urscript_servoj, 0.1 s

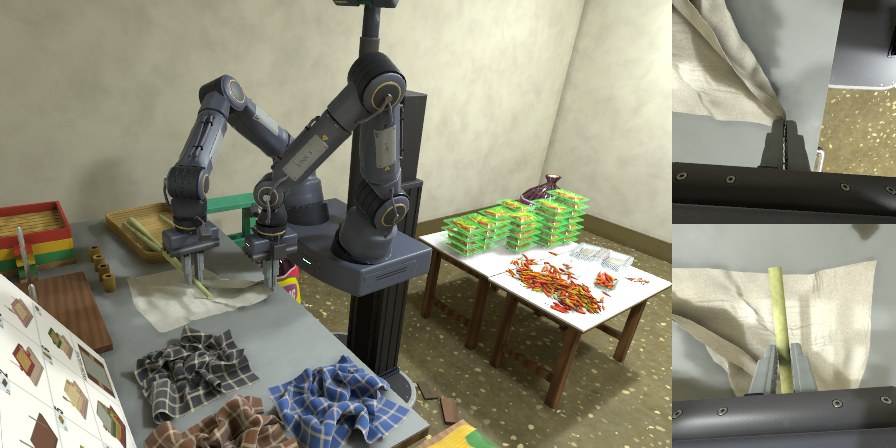R joints -27 60 12 71 -31 65 -42, 509 78 841, -1 0 -100, 100 6 -1, 14. L joints -4 24 8 126 -37 40 -50, 355 156 828, -1 0 -100, -100 5 1, 2. Torso joints 446. Base. Camera 836 997 1390, -57 -72 -39, -80 59 7
servoj([-0.4652, 1.0466, 0.2163, 1.2434, -0.5350, 1.1327, -0.7377]) # right
rq_move(223) # right
servoj([-0.0751, 0.4181, 0.1389, 2.2064, -0.6415, 0.6959, -0.8800]) # left
rq_move(250) # left
set_torso([0.446])
set_base([0.000, 0.000, 0.0000])

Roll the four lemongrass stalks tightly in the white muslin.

servoj([-0.4366, 1.0388, 0.2183, 1.1908, -0.5314, 1.1785, -0.7913]) # right
rq_move(233) # right
rq_move(248) # left
